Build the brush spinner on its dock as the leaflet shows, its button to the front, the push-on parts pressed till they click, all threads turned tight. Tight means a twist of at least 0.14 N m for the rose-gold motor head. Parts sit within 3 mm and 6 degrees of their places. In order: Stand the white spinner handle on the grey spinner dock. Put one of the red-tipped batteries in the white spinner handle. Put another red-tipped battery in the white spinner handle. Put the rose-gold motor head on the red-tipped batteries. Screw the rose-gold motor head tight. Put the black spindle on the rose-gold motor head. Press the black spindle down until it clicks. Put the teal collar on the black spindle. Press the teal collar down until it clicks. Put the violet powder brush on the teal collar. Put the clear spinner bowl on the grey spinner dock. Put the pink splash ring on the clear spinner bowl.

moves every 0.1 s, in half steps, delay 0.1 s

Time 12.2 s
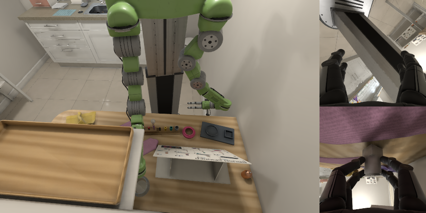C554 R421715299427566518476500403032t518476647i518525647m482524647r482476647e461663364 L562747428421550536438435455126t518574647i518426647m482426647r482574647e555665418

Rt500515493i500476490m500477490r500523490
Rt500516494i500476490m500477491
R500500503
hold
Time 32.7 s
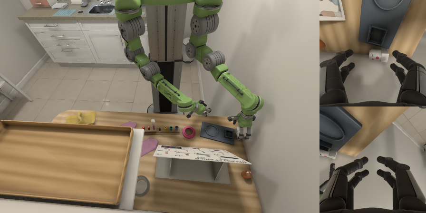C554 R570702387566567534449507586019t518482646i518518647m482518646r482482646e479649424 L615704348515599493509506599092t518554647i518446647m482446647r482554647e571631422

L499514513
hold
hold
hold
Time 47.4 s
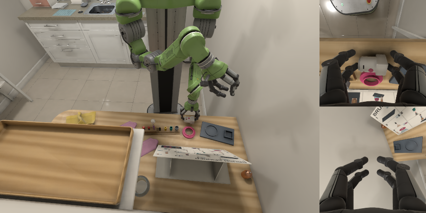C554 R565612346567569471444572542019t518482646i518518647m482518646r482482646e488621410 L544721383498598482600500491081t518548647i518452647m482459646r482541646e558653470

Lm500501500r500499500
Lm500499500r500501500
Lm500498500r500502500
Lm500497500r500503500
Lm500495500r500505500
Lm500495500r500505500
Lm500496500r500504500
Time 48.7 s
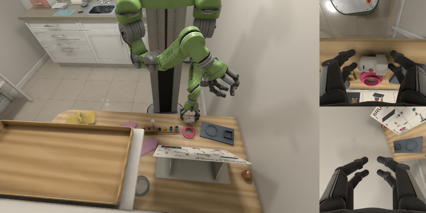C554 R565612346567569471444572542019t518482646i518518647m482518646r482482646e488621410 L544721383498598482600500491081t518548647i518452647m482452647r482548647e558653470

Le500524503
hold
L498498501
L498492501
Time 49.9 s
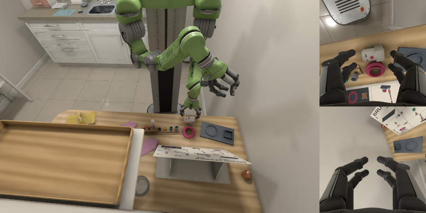C554 R565612346567569471444572542019t518482646i518518647m482518646r482482646e488621410 L544709381504600491594493467081t518548647i518452647m482451647r482548647e558651464

L487490492523578471500
L489494495522580472500
L489496498520580473500
L490500500521580475500
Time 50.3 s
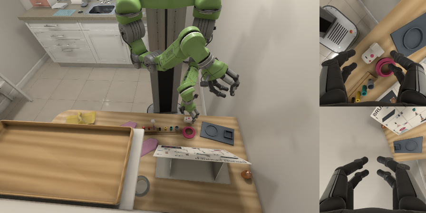C554 R565612346567569471444572542019t518482646i518518647m482518646r482482646e488621410 L542707379523597500558486419081t518548647i518452647m482451647r482548647e555651452

L490502500523578474500
L492506499521570475500
L493510500516556478500
L496510501511540485500
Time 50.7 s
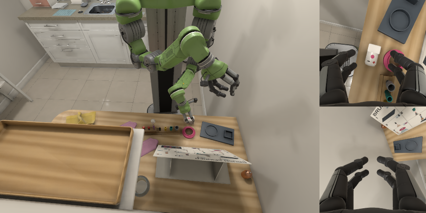C554 R565612346567569471444572542019t518482646i518518647m482518646r482482646e488621410 L541708379540591498506495400081t518548647i518452647m482451647r482548647e553653448

L496510501507522493500
L498506501503510498500
L500504503
hold
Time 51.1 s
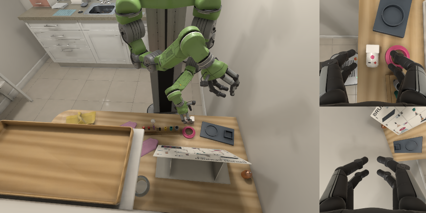C554 R565612346567569471444572542019t518482646i518518647m482518646r482482646e488621410 L541710379545589496490500400081t518548647i518452647m482451647r482548647e552655448

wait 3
Lt500494500i500505500m500506500r500494500
L500502503t500488500i500511500m500511500r500489500
L500506503t500489500i500512500m500512500r500488500
L498508501t500495500i500510500m500505500r500495500
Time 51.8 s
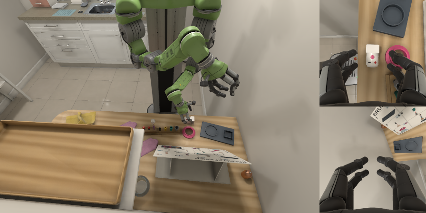C554 R565612346567569471444572542019t518482646i518518647m482518646r482482646e488621410 L541710379545589496490500400071t518543647i518456647m482456647r482544647e552655448

L498508501500500497500t500496500i500505500m500505500r500495500
L500510503t500497499i500504499m500504499r500496499
L500510503t500491498i500511498m500513498r500487498
L500510503t500498500i500502500m500502500r500498500
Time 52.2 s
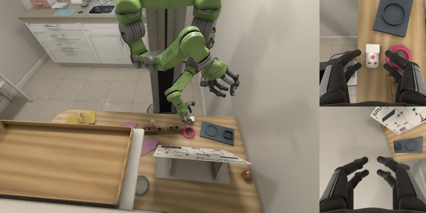C554 R565612346567569471444572542019t518482646i518518647m482518646r482482646e488621410 L541712379546589496491500400054t518535647i518465647m482464646r482536646e552656447

L498510501t500501501i500498501
L500514503t500503501
L500518503
L498522501i500499500
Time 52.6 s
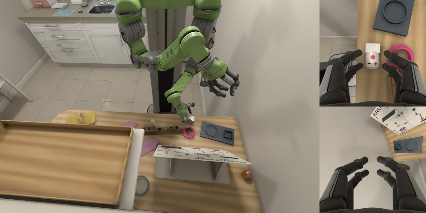C554 R565612346567569471444572542019t518482646i518518647m482518646r482482646e488621410 L541715379546589496490500400050t518533647i518467647m482467646r482533646e552657447

L498524501
L500524503
L500518503
L498512501
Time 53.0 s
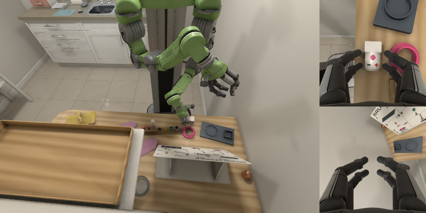C554 R565612346567569471444572542019t518482646i518518647m482518646r482482646e488621410 L541720379546589496490500400052t518534647i518466647m482467646r482533646e552659447

hold
hold
hold
Lt500494500i500506500m500505500r500495500
Lt500488500i500512500m500511500r500489500
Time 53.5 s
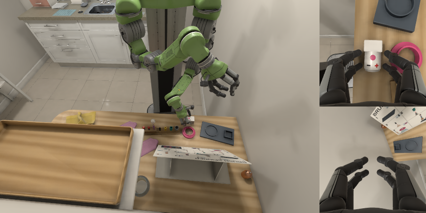C554 R565612346567569471444572542019t518482646i518518647m482518646r482482646e488621410 L541722379546589496490500400051t518534647i518466647m482467646r482533646e552659447

Lt500488500i500512500m500512500r500488500
Lt500494500i500511500m500511500r500489500
Lt500494498i500509497m500506498r500494498
Lt500487495i500518493m500516494r500485494
Lt500481492i500526489m500523490r500477490
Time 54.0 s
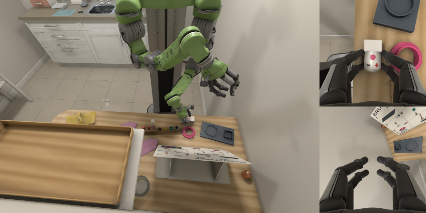C554 R565612346567569471444572542019t518482646i518518647m482518646r482482646e488621410 L541722379546589496490500400036t518526648i518474648m482474647r482525647e552659447

Lt500482493i500525490
Lr500479493
Lt500486496i500521493m500517495r500483495
Lt500489496i500517494m500513496r500487496
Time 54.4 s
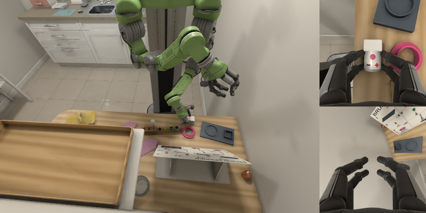C554 R565612346567569471444572542019t518482646i518518647m482518646r482482646e488621410 L541722379546589496490500400034t518524646i518475646m482476646r482524646e552659447

Li500517495
hold
L500498503
L500494503
L498484501
L498474501
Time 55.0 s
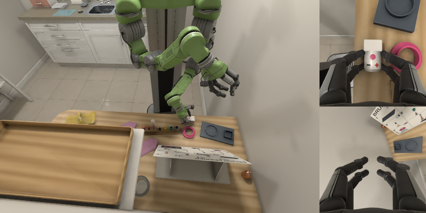C554 R565612346567569471444572542019t518482646i518518647m482518646r482482646e488621410 L541721379546589496490500400034t518525646i518475646m482476646r482524646e552659447

L498466501496498501500
L500462503490490500500t500487496i500518494m500515495r500485495
L498462501483478500500t500486495i500521493m500518494r500482494
L497472500471464501500t500484495i500523492m500520493r500480493
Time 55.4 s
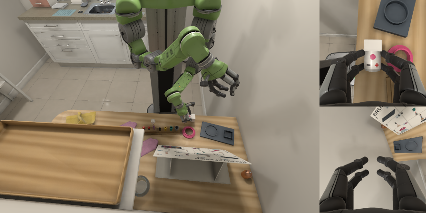C554 R565612346567569471444572542019t518482646i518518647m482518646r482482646e488621410 L541714379546589494495495400034t518525646i518475646m482476646r482524646e552657448

L497482500460452502500t500483494i500524491m500521492r500479492
L497488500449444505500m500521493
L496492501445440505500r500479493
L496492501443438507500
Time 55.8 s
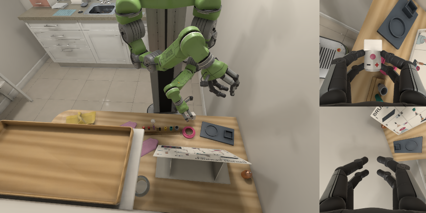C554 R565612346567569471444572542019t518482646i518518647m482518646r482482646e488621410 L540710378547586483531466411033t518524646i518475646m482476645r482524645e554656452

L497492500443438509500
L497494500441438511500
L497494500441440511500
L498494501439442512500
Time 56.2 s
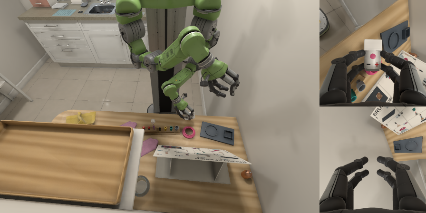C554 R565612346567569471444572542019t518482646i518518647m482518646r482482646e488621410 L540709377553579470565439454032t518524646i518475646m482476645r482523645e556656455

L500494500438444513500
L500496500438444513500
L500498500437446516500
L501498502436448517500
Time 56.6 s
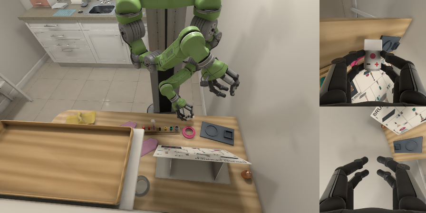C554 R565612346567569471444572542019t518482646i518518647m482518646r482482646e488620410 L541708377561569460578439513032t518524646i518476646m482476645r482523645e557657455

L501498502434450518500
L502500503432450519500
L502504506434456521500
L503510508438462517500
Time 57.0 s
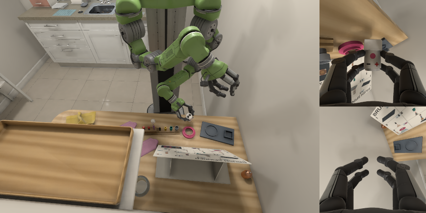C554 R565612346567569471444572542019t518482646i518518647m482518646r482482646e488620410 L541708376569556453570468564032t518524646i518476646m482476645r482523645e557659454

L503514508449470515500
L501518504464480511500
L501518504479490508500
L500516503
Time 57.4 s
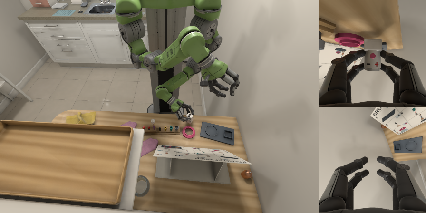C554 R565612346567569471444572542019t518482646i518518647m482518646r482482646e488620410 L542711377573547450557498582032t518524646i518476646m482476645r482523645e556662454

L500510503
L500504503500500500500
hold
L498498501
hold
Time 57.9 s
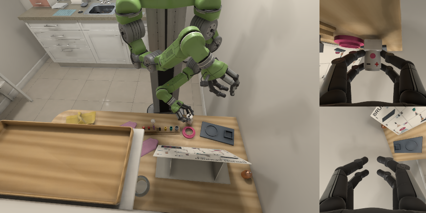C554 R565612346567569471444572542019t518482646i518518647m482518646r482482646e488621410 L542713377573546450557501582032t518524646i518476646m482476645r482523645e556663454

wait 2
L498500501502500503500
L500502500506500508500
L503506500508498511500
L503510500509500513500
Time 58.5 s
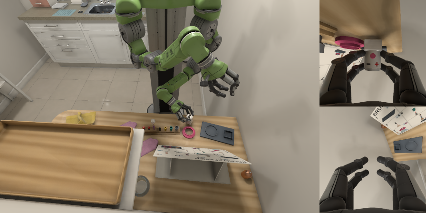C554 R565612346567569471444572542019t518482646i518518647m482518646r482482646e488621410 L542714377571550451556500583032t518524646i518476646m482476645r482523645e556662454

L501508502506500508500
L498506501502500503500
L498504501501500502500
L498502501
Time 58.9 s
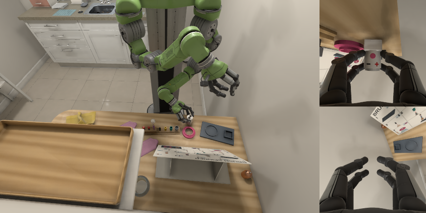C554 R565612346567569471444572542019t518482646i518518647m482518646r482482646e488621410 L543716377569556453556500583032t518524646i518476646m482476645r482523645e557662455

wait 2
L500500503t500492498i500512497m500511497r500490497
Lt499500500i500501500m500501500r500499500
Lt500501500i500499500m500499500r500501500
Lt500501500i500499500m500499500r500501500
Lt500502500i500498500m500498500r500502500
Lt500502500i500498500m500498500r500502500
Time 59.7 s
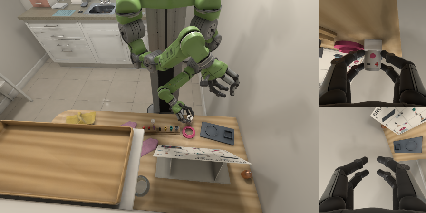C554 R565612346567569471444572542019t518482646i518518647m482518646r482482646e488621410 L543716377568556453556500583037t518526646i518473646m482474646r482525646e557662455

Lt500510500i500491500m500491500r500509500
Lt501510500i500489500m500490500r500510500
L498498501i500492500
hold
Lm500498501r500503501
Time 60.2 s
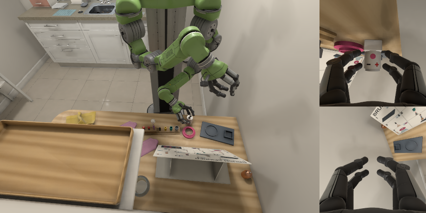C554 R565612346567569471444572542019t518482646i518518647m482518646r482482646e488621410 L543716377568556453556500583056t518536646i518464646m482465646r482534646e557662455

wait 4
L498498501
hold
hold
L500494503
L498490504
L494480505
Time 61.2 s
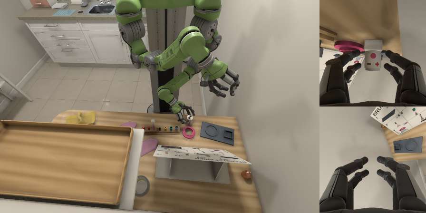C554 R565612346567569471444572542019t518482646i518518647m482518646r482482646e488621410 L543716377568556453556500583057t519537646i518463646m482463647r482537647e557662455

L492470506
L490458507502498503500
L489448508506496508500
L489448508511490519500
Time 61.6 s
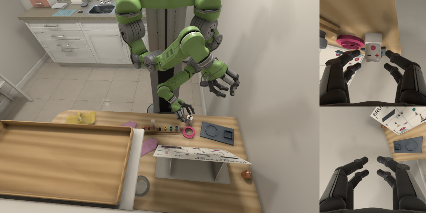C554 R565612346567569471444572542019t518482646i518518647m482518646r482482646e488621410 L541710378568557454556500583057t519537646i518463646m482463647r482537647e557660455

L492454503519482536500
L500462497526474550500
L510472493530470562500
L516482488530468569500
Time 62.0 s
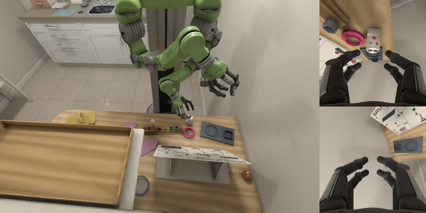C554 R565612346567568471444572542019t518482646i518518647m482518646r482482646e488621410 L540701379556577470546502589058t519537646i518463646m482463647r482537647e557655455

L519490489529470570500
L517496490523476562500
L515504494515482548500
L509510496508488531500
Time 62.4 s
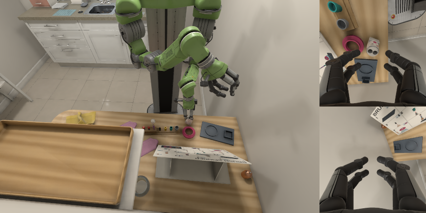C554 R565612346567569471444572542019t518482646i518518647m482518646r482482646e488621410 L543699377515599496525501597058t519537646i518463646m482463647r482537647e555649453

L503514500503494515500
L500510503501498504500
Le499534491
L498500501500500500500
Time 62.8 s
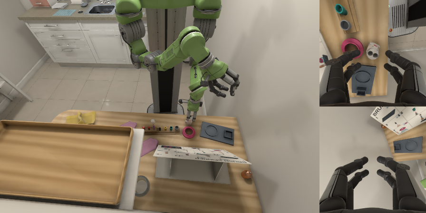C554 R565612346567569471444572542019t518482646i518518647m482518646r482482646e488621410 L544702377500600500520500598058t519537646i518463646m482463647r482537647e555649452

hold
hold
hold
L497504502m500501500r500499500
L497512502t500495500i500507500m500508499r500492499
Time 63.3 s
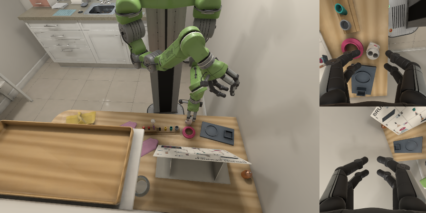C554 R565612346567569471444572542019t518482646i518518647m482518646r482482646e488621410 L544702376500600500520500598058t519537646i518463646m482463647r482537647e555650452

L497524502t500498501i500502501m500502500r500498500
L497534502t500497500i500505500m500505499r500495499
L498540501t500490498i500514497m500514497r500486497
L500538503t500499500i500501500m500500501r500500501
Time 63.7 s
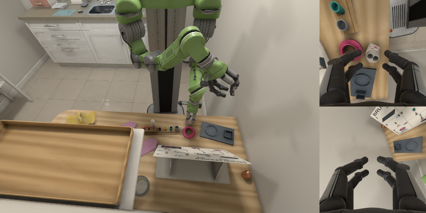C554 R565612346567569471444572542019t518482646i518518647m482518646r482482646e488621410 L543707377500600500520500598051t519534647i518467647m482467647r482533646e555652452

L500530503m500496501r500503501
L498520501i500493501
Lr500503500
hold
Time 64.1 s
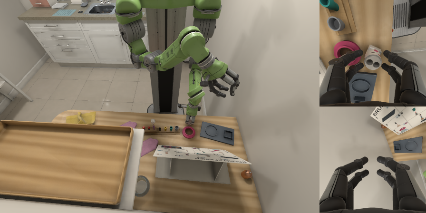C554 R565612346567569471444572542019t518482646i518518647m482518646r482482646e488621410 L543714376500600500520500598048t519532647i518469646m482468647r482531647e555655452

hold
Lt500497500i500503500m500503500r500497500
Lt500492500i500508500m500509500r500491500
Lt500488500i500512500m500512500r500488500
Lt500489500i500512500m500512500r500488500
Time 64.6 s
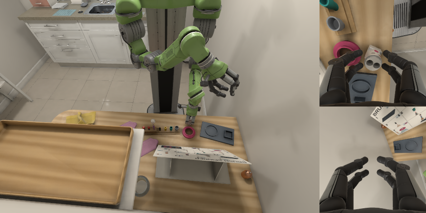C554 R565612346567569471444572542019t518482646i518518647m482518646r482482646e488621410 L543714376500600500520500598043t519530647i518470646m482470647r482530647e555655453

Lt500497499i500504499m500505499r500495499
Lt500491497i500512496m500513496r500487496
Lt500486495i500519493m500520492r500480492
Lt500488496i500516495m500517494r500483494
